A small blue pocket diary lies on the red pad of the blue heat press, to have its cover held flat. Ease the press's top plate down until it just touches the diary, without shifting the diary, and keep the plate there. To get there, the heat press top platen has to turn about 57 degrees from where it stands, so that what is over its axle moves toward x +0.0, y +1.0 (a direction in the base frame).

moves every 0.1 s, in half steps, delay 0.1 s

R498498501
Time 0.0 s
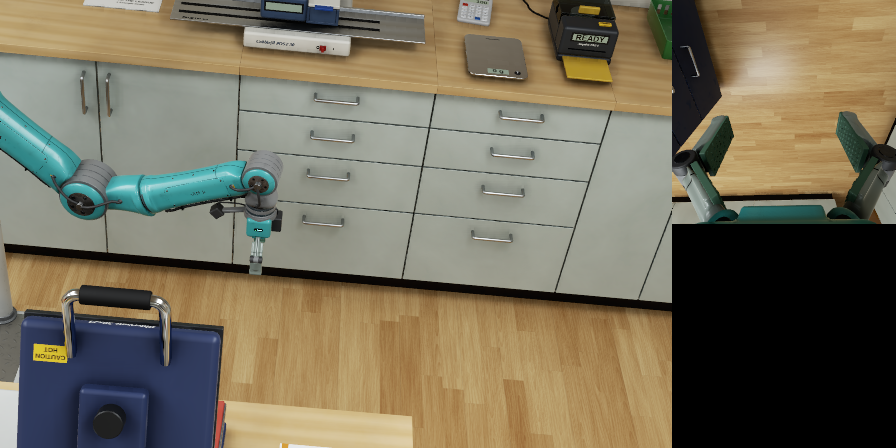C540 R496896686500600500503500600096

R502490491499500498500
R508478475497500497500
R513464455496498493500
R516454442494498491500
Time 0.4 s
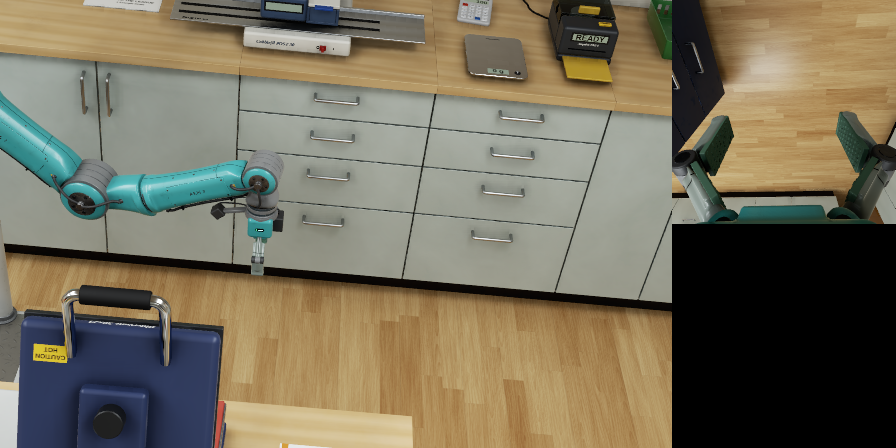C540 R498893682502600499503501600096

R517446431492500492500
R519438423491498490500
R518436419491498490500
R514434418489498490500
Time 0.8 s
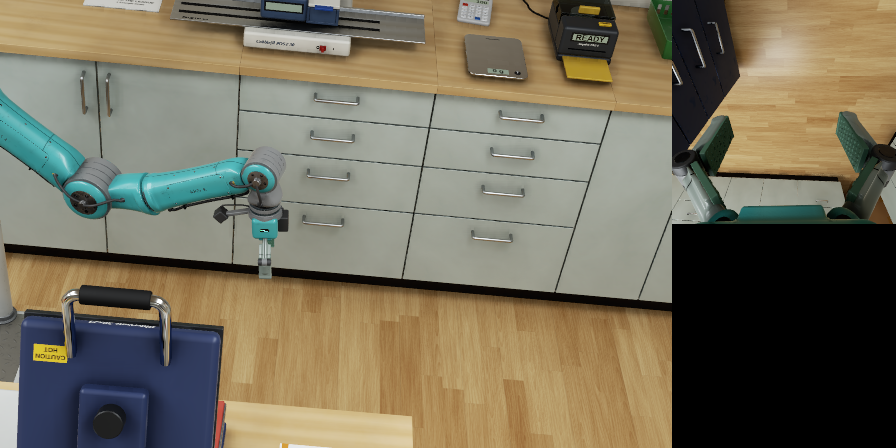C540 R502881666509599493502507600096

R510434419487498491500
R507432417488500493500
R503432417490500492500
R499432418490498492500
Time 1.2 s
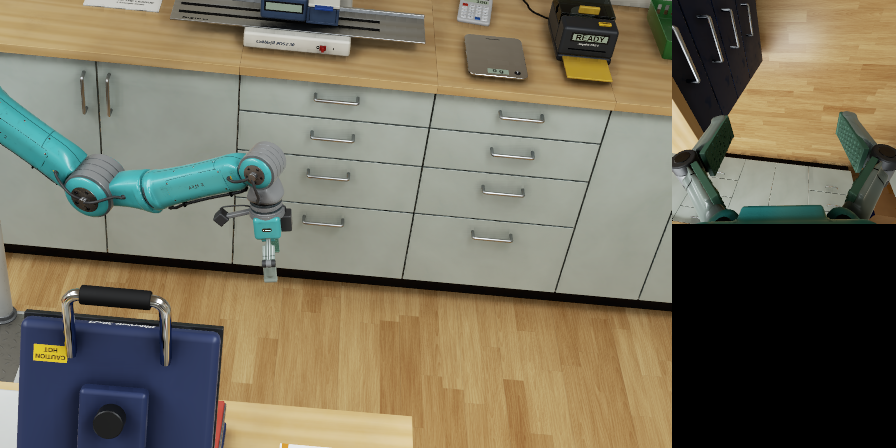C540 R505866647515598485502515599096

R497432418488498493500
R496430420486500493500
R492430422486500493500
R487430421486498495500
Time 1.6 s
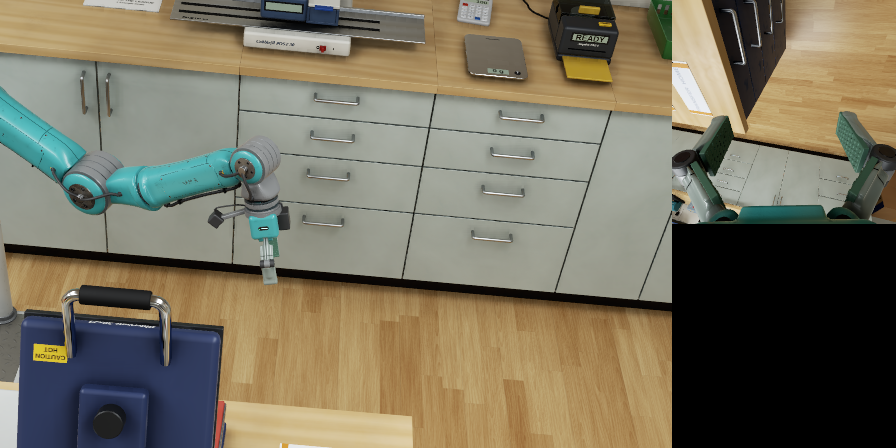C540 R504852629520595476501524597096

R484428422486500495500
R482428422486500495500
R478428425486500495500
R476428426487500497495
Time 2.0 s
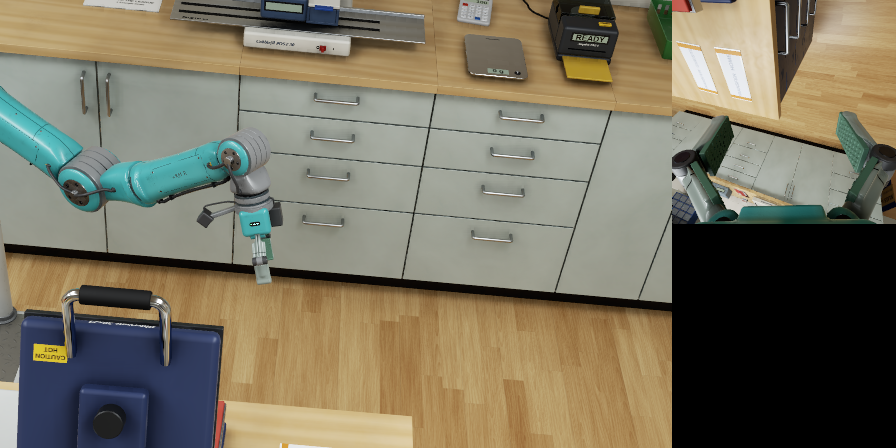C540 R501836611523592467502533594096

R472426427487500497500
R469426428487500497491
R467428430485500498500
R465428431485502498488
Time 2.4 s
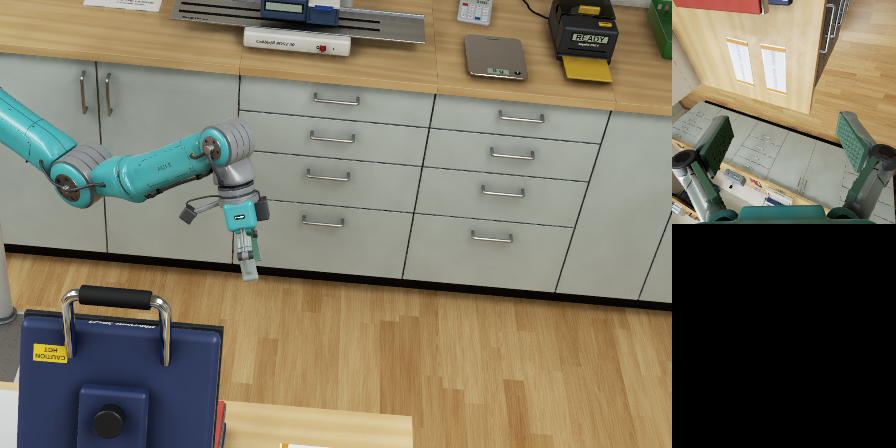C540 R495820594525587459502542591093

R463426431485502500500
R460426434485500500497
R456426435485500500500
R455426437486502502496
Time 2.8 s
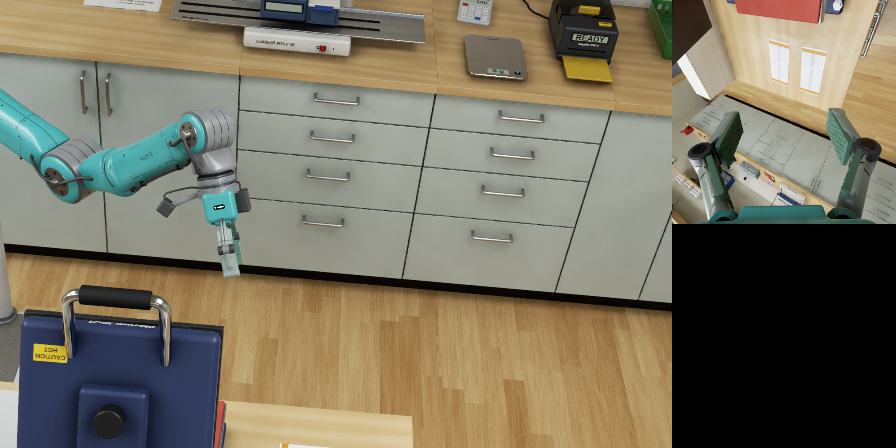C540 R487805578525582449503552585081

R451424440486502502500
R449424441486502502497
R447424441486502502500
R446424446486502502497
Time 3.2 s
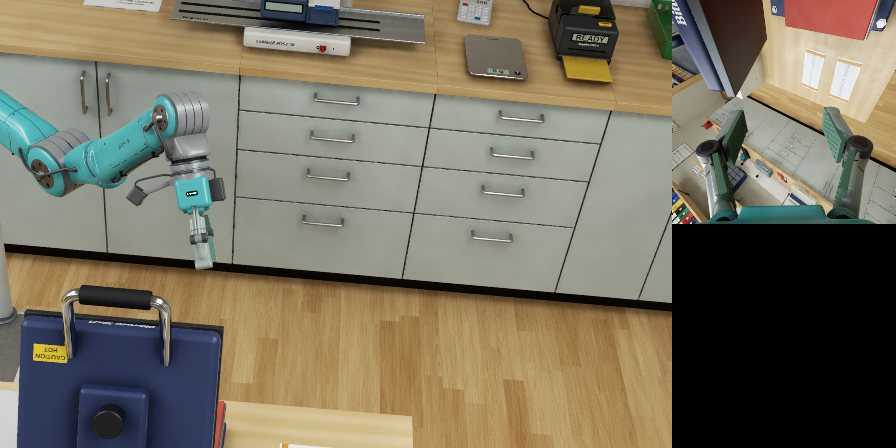C540 R476788564523577441503560580073

R443424449485504504500
R441426449485504504500
R440426452486502504500
R436424455486502504500
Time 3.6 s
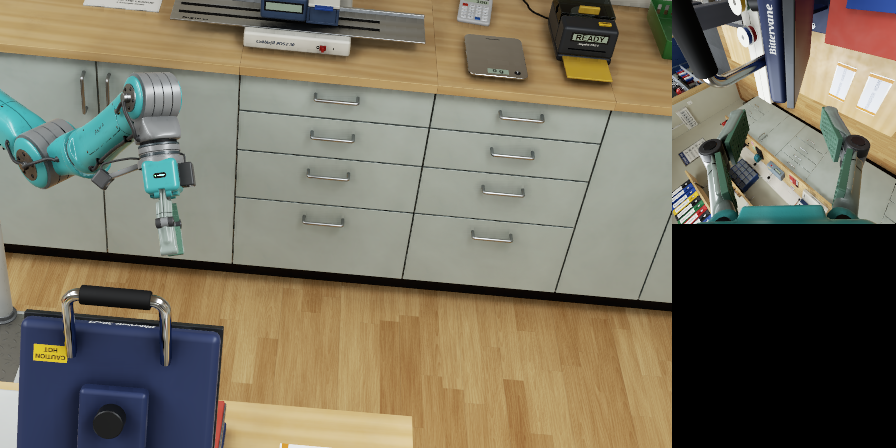C540 R464772552520571432503569573070

R442430461486504504500
R448440468488504503500
R458452476491502504500
R467464484493502504500
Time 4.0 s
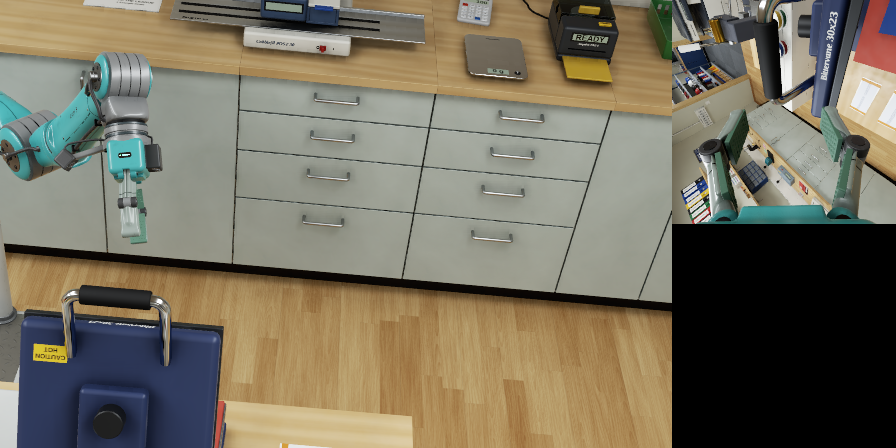C540 R452758543516565426502575566070

R480478493
R491488498
hold
hold
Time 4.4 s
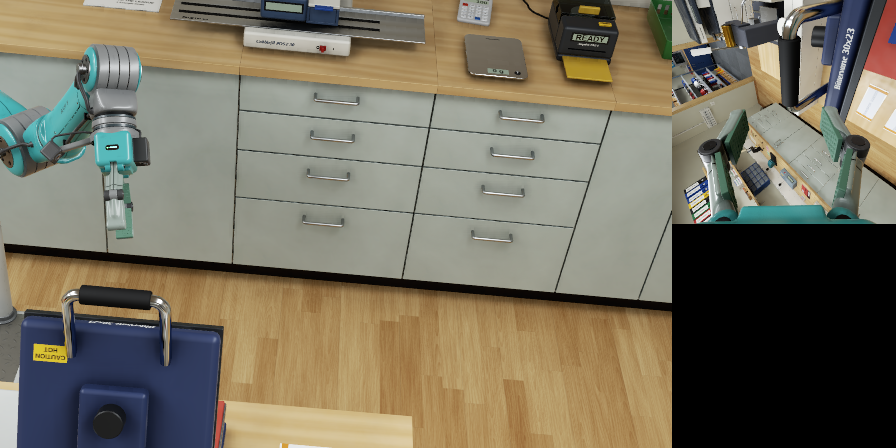C540 R449755541515564424502576565070

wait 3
R495494505
R496494507
hold
hold
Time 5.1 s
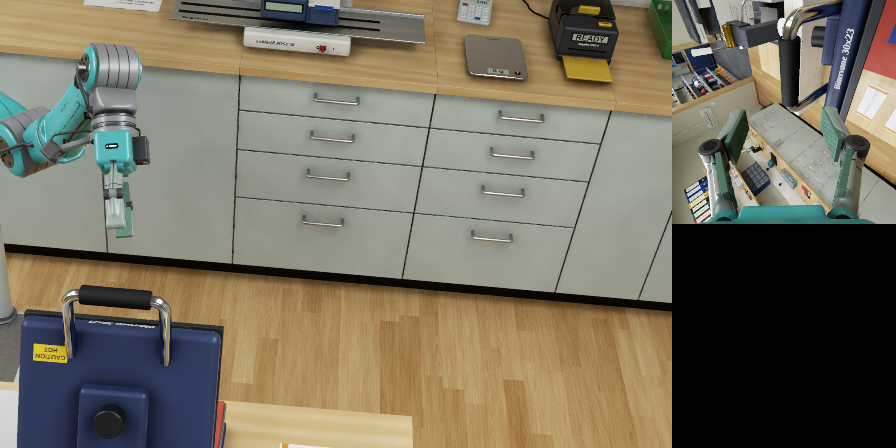C540 R449754541515564424502576565070

hold
R495510489
R493526475
R494538462
R497544455499500498490
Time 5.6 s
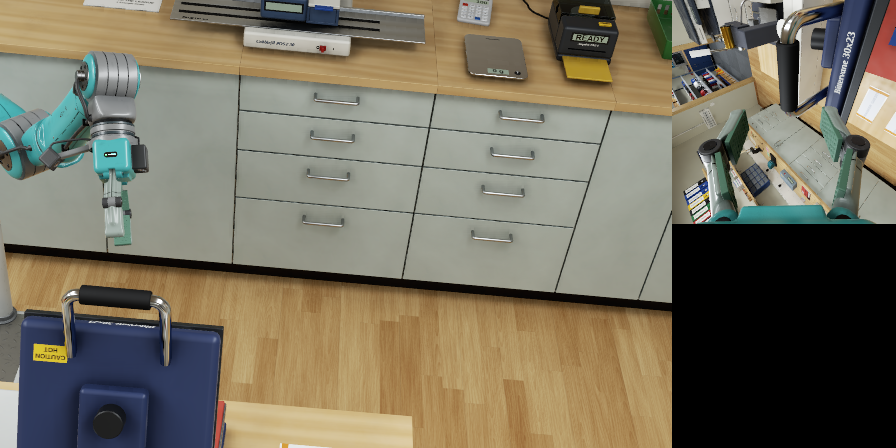C540 R449758538515564424502576565070

R497548451
R500546452498500501483
R500536461
R500526469500500500496
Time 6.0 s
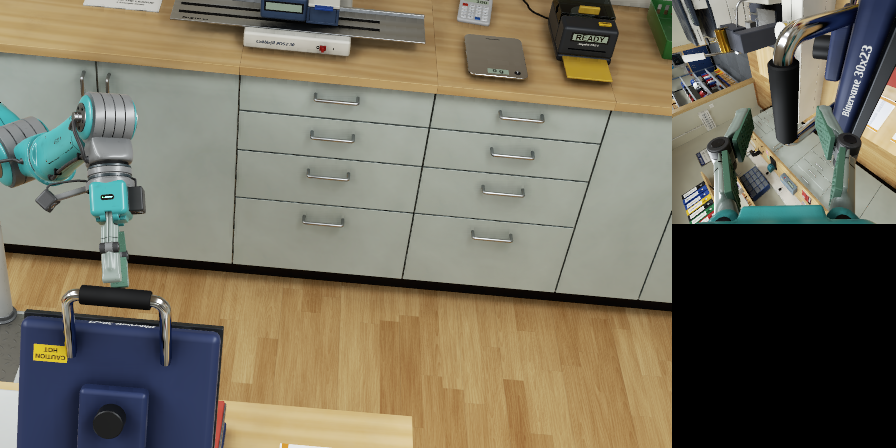C540 R449769527515564424502576564053

R501516479
R501508487
R499502496
hold
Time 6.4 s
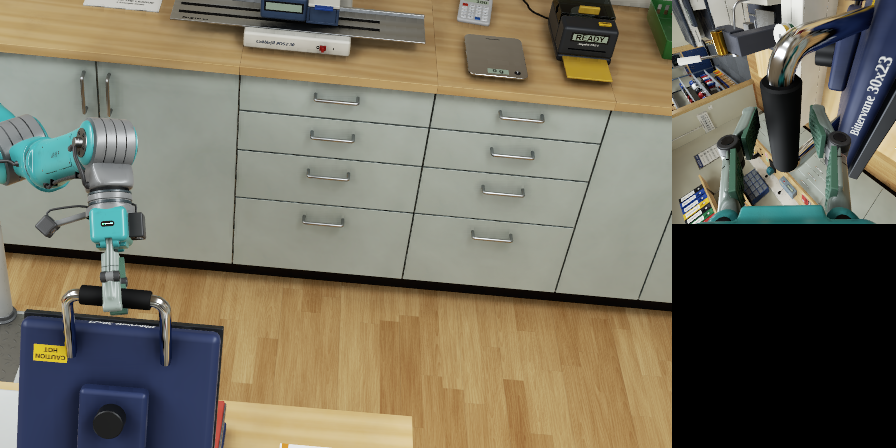C540 R450774522515564424502576565049

hold
R499496502499500498466
R499496502
hold
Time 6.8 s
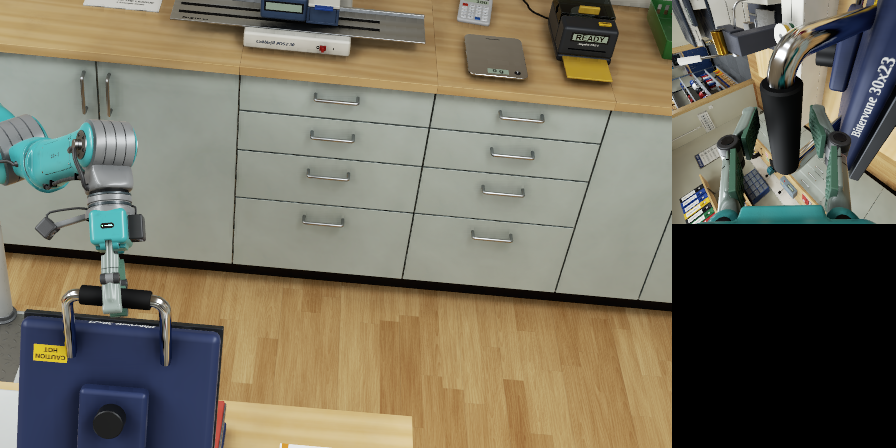C540 R450774521515564424502576565049

hold
hold
hold
hold
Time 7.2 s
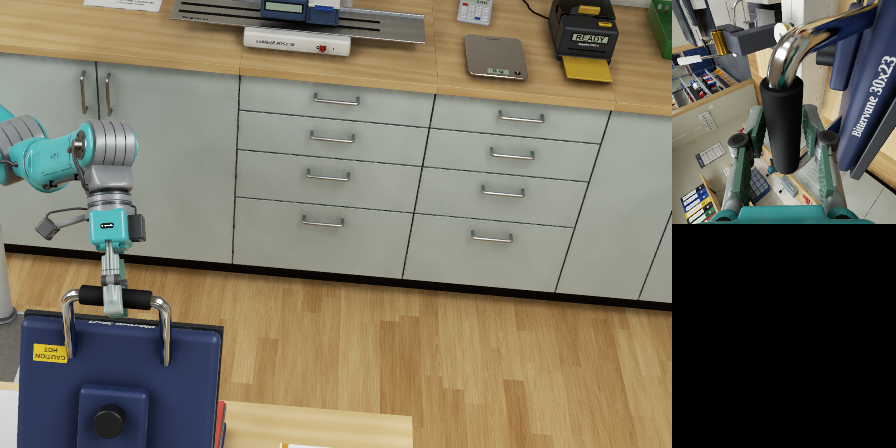C540 R450774521515564424502576565027

hold
hold
hold
R497500513494500502500
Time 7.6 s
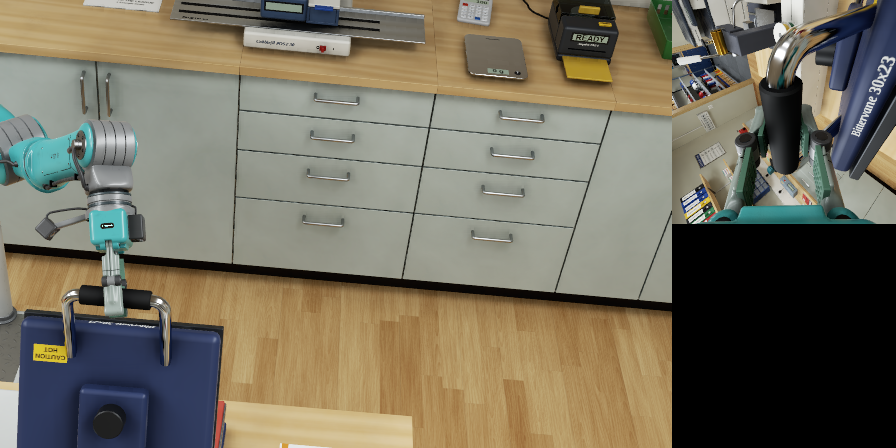C540 R450774521515564424502576565026

R498504525490500501500
R500514546484500500500
R499522560478500502500
R500532572473500501500
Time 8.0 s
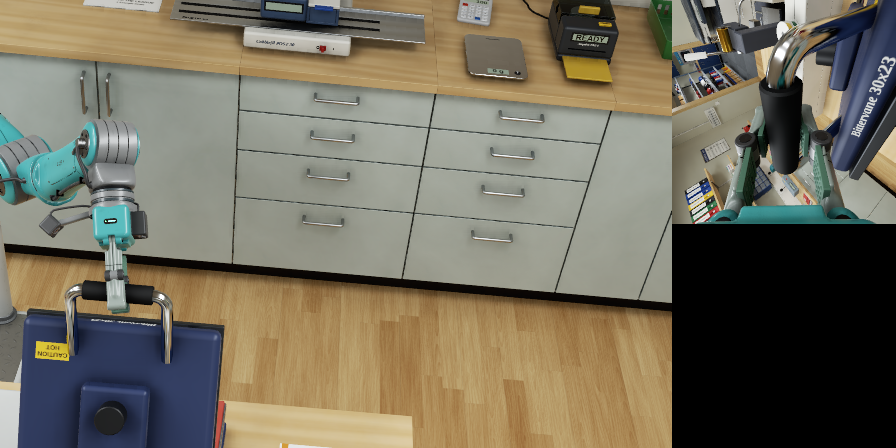C540 R450777527515558420502581558026

R500540579471500501500
R500548581469500502500
R500552579469502502500
R499558575471502501500
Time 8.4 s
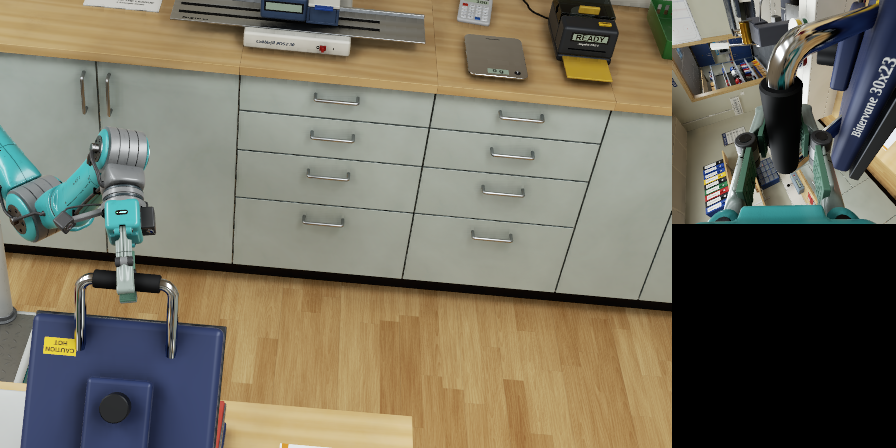C540 R450786543515539409501592539026

R500562570471502501500
R499566566471502501500
R500570562473500501500
R498572556473500501500
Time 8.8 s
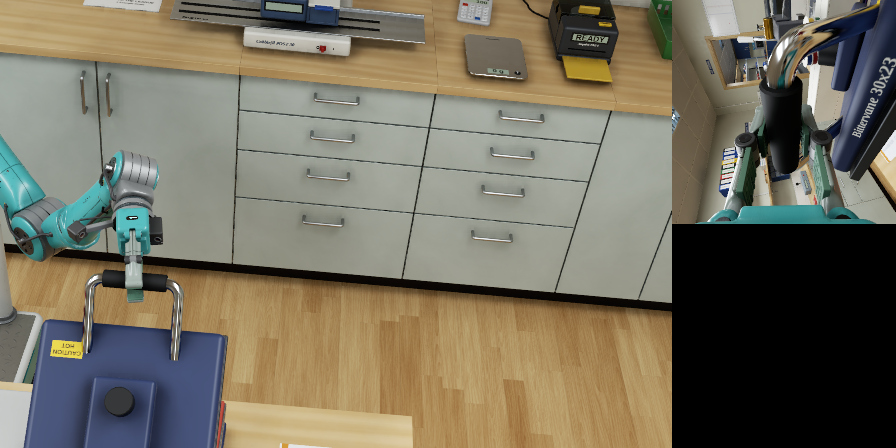C540 R451800558515516402501599516026

R500576554473500501500
R498580548473500501500
R499580544476500502500
R499576535478500502500
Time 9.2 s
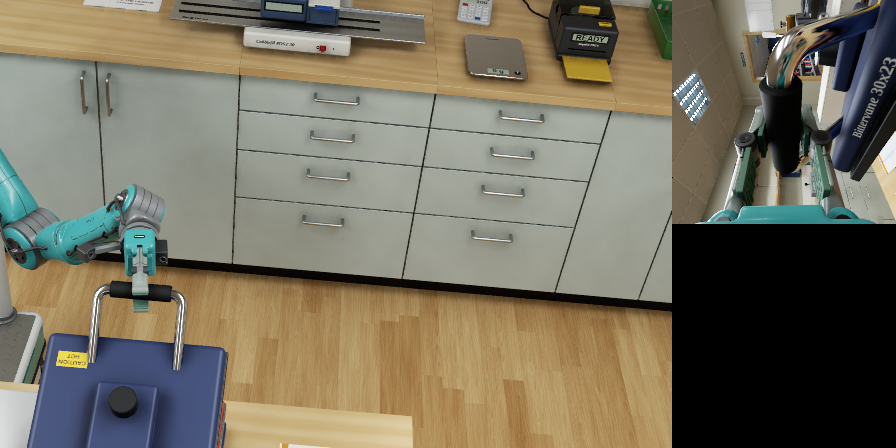C540 R451816569515494401500600494026

R499568529480500501500
R497558521484500502500
R498548515488500501500
R499538511492500502500
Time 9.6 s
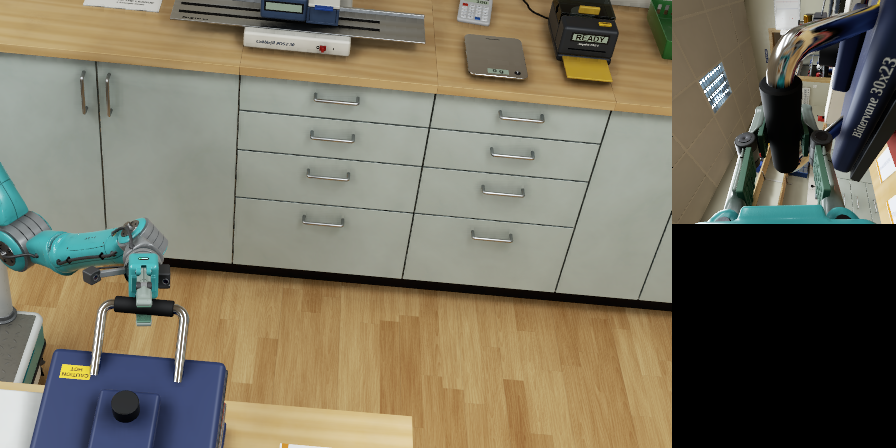C540 R451830574514478404500597477026

R498528509496498501500
R499516504
R499508502
R499504502502500499500
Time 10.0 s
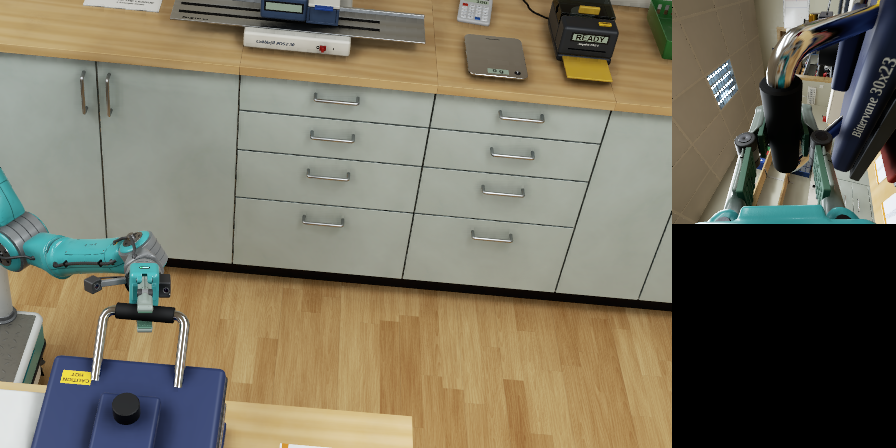C540 R451834576515473405499596473026

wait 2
R499508502
R497512503500500500500
R497514503498500501500
R497512503
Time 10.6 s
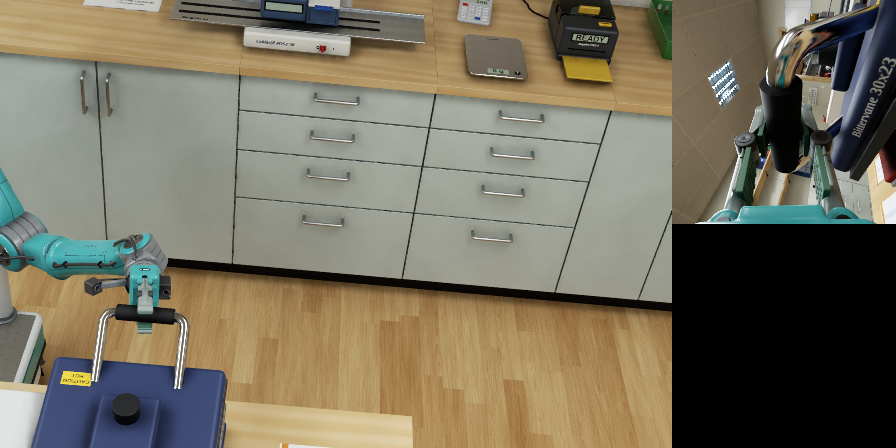C540 R451835576515472405499596472026

R497510503500500500500
R497510503500500500500
R499510502500500500500
R498508501
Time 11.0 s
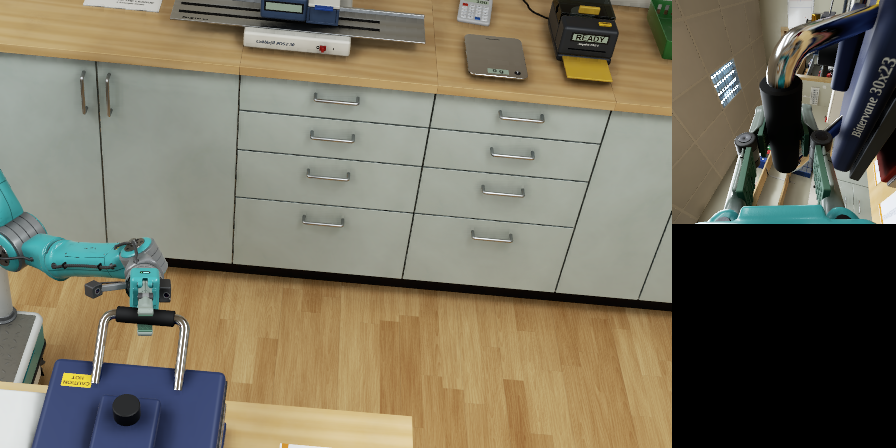C540 R451837576515471406499595470026

R498506501
R498504501502500499500
hold
hold
R498502501502500499516
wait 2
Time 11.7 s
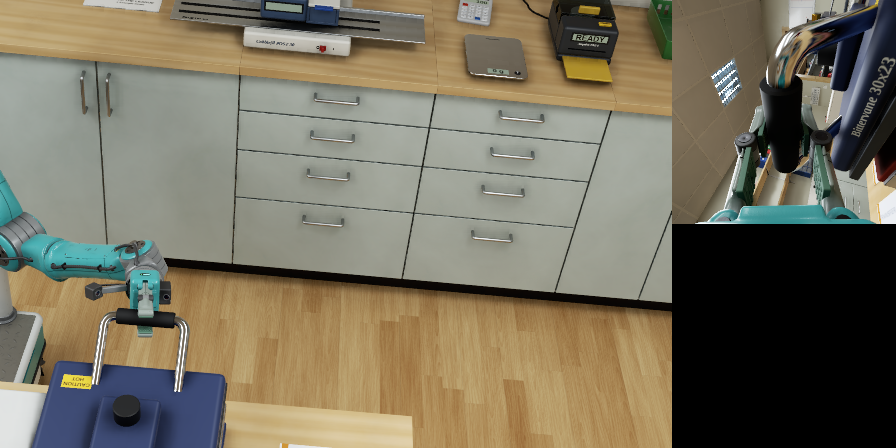C540 R451838576515470406499595470026

hold
hold
R496496501500500500500
R497496503500500500517
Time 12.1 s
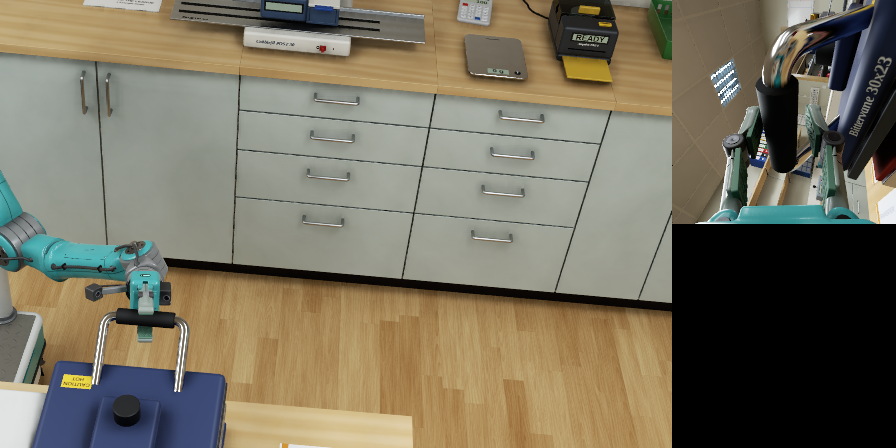C540 R451839576515471406499595470042

R496502516
R493508535500500500517
R490514556
R488518571500500500509
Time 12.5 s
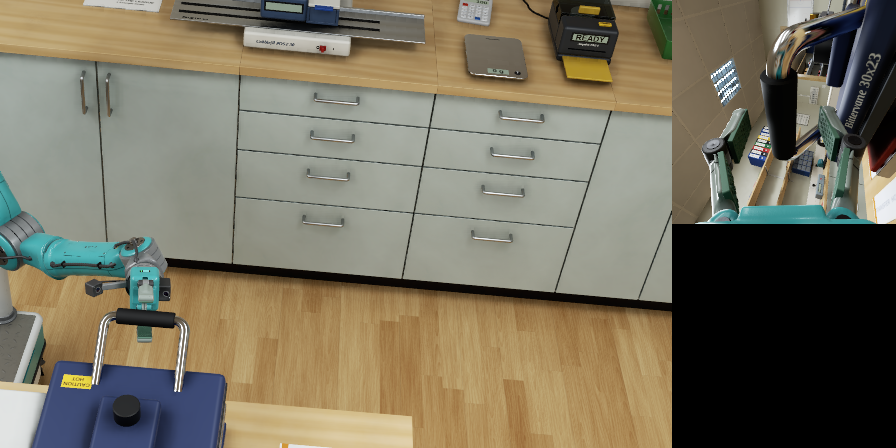C540 R450840582515471406499595470067

R485522578
R484522574499500498505
R489516561
R493510543
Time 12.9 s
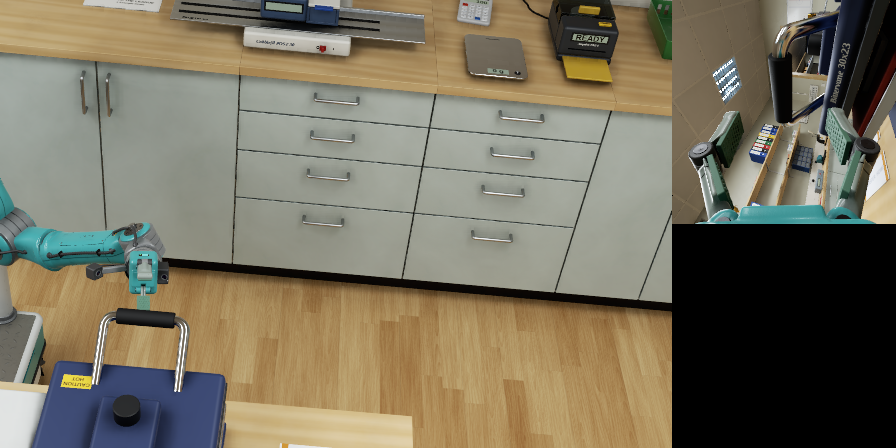C540 R448846598515471406499596470079

R495504522
hold
hold
hold
hold
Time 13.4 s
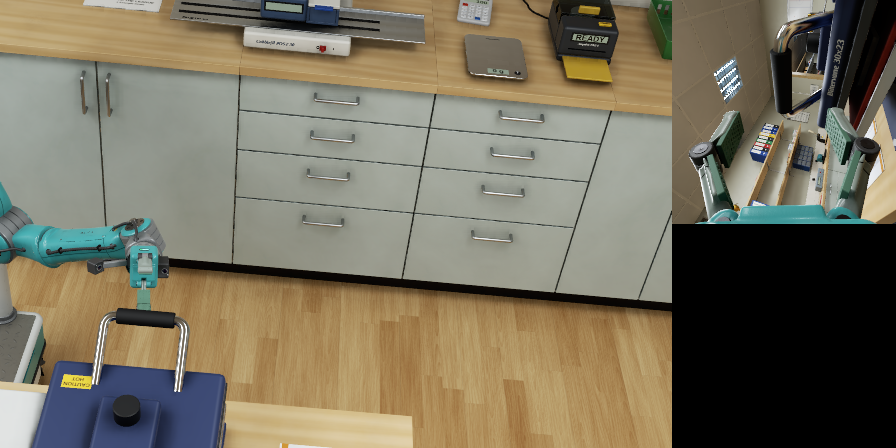C540 R447847602515471406500595470079

hold
R497498497
hold
hold
hold
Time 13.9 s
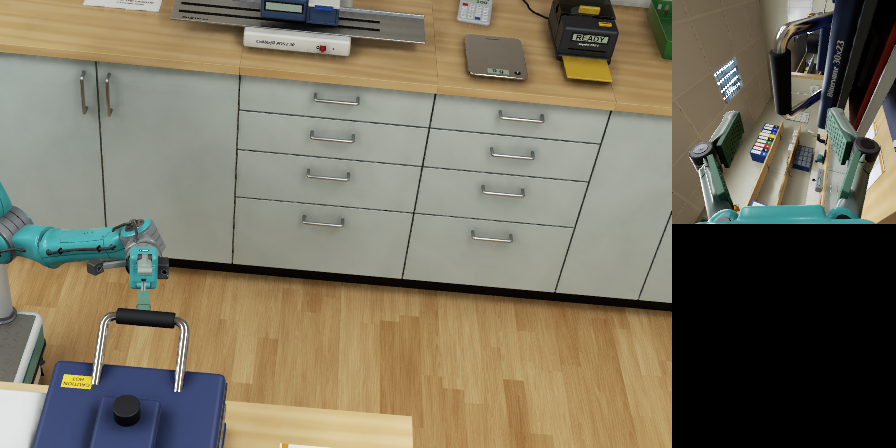C540 R447847602515471406500595470079

hold
hold
hold
hold
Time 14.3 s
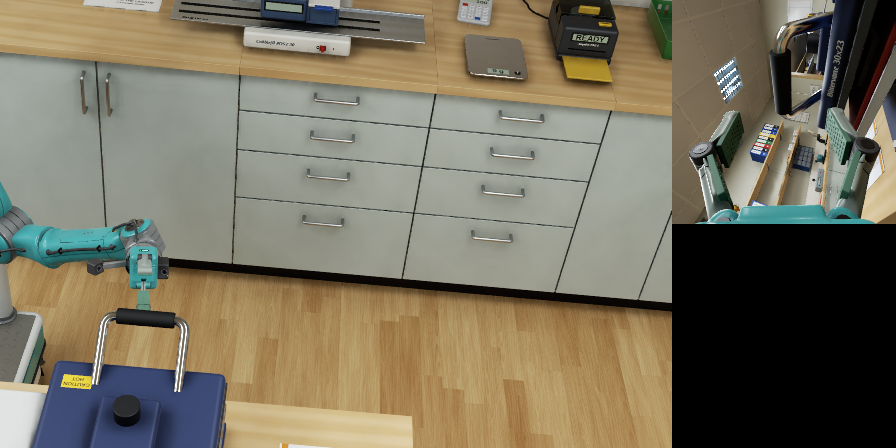C540 R447847602515471406500595470079

hold
hold
hold
hold
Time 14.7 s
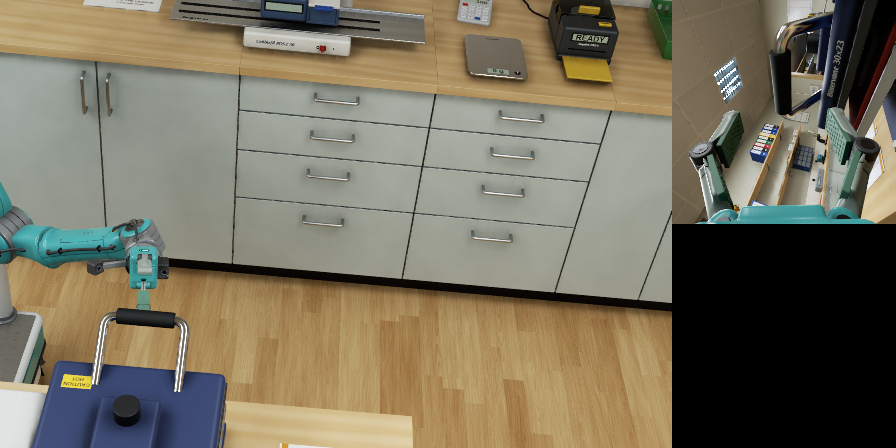C540 R447847602515471406500595470079

done
